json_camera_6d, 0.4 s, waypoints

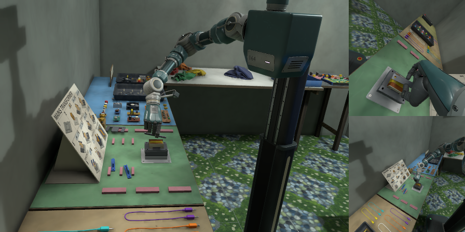R -81 90 1299, -9 93 34, 14 35 -93, 5, tips 17 32 107, 18 59 107, 6 45 62, -10 43 56, -22 42 51. Base. Camera 644, 7 -93 -35
{"arm": {"position": [-0.081, 0.090, 1.299], "rotation": [0.987, 0.032, 0.158, 0.137, 0.354, -0.925], "gripper": 0.005, "thumb": [0.017, 0.032, 0.107], "index": [0.018, 0.059, 0.107], "middle": [0.006, 0.045, 0.062], "ring": [-0.010, 0.043, 0.056], "little": [-0.022, 0.042, 0.051]}, "base": [0.000, 0.000, 0.000]}

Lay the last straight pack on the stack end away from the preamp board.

{"arm": {"position": [-0.082, 0.096, 1.301], "rotation": [0.986, 0.022, 0.166, 0.147, 0.358, -0.922], "gripper": 0.000, "thumb": [0.017, 0.036, 0.105], "index": [0.019, 0.054, 0.105], "middle": [0.007, 0.045, 0.062], "ring": [-0.010, 0.042, 0.057], "little": [-0.021, 0.042, 0.051]}, "base": [0.000, 0.000, 0.000]}
